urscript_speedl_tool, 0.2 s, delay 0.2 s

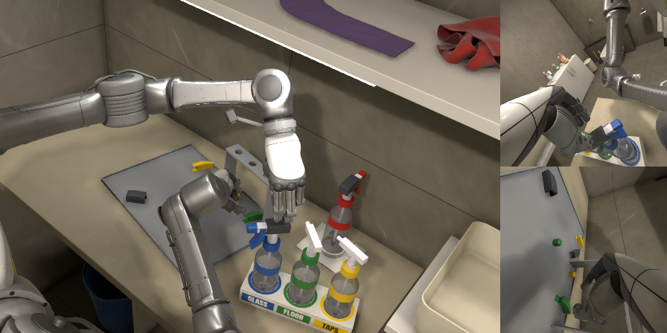R 59 887 949, 61 75 26, -33 -5 94, 17, tips 15 27 134, 17 73 135, 7 47 80, -11 43 71. L 128 699 742, 12 99 -1, -23 4 97, 25, tips 15 -30 134, 26 -71 135, 7 -71 135, -11 -43 71. Base. Camera 976, 6 63 78, 99 -10 0

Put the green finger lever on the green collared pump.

speedl(in_tool([0.000, 0.002, 0.034, 0.03, 0.12, -0.01]), a=5) # right
rq_move(213) # right
set_thumb([0.003, 0.006, -0.003]) # right
set_index([0.000, 0.000, 0.000]) # right
set_middle([0.000, 0.000, 0.000]) # right
set_ring([0.000, 0.000, 0.000]) # right
speedl(in_tool([0.000, 0.000, 0.000, 0.00, 0.00, 0.00]), a=5) # left
rq_move(193) # left
set_thumb([0.000, 0.000, 0.000]) # left
set_index([0.000, 0.000, 0.000]) # left
set_middle([0.000, 0.000, 0.000]) # left
set_ring([0.000, 0.000, 0.000]) # left
set_base([0.000, 0.000, 0.00])
